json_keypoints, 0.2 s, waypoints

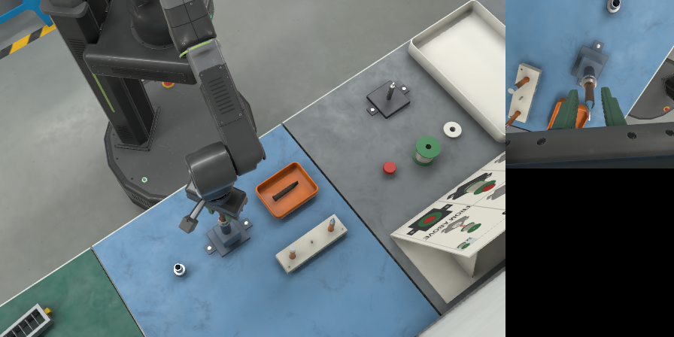R 317 -523 170, 0 0 -100, -95 30 1, 30. Camera 497 -907 1312, -10 39 -91, 99 15 -5
{"arm": {"points": [317.4, -523.4, 290.3, 340.7, -530.6, 170.2, 293.1, -515.6, 170.5]}}

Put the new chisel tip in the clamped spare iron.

{"arm": {"points": [318.1, -523.0, 290.1, 341.5, -530.4, 170.0, 293.8, -515.4, 170.2]}}
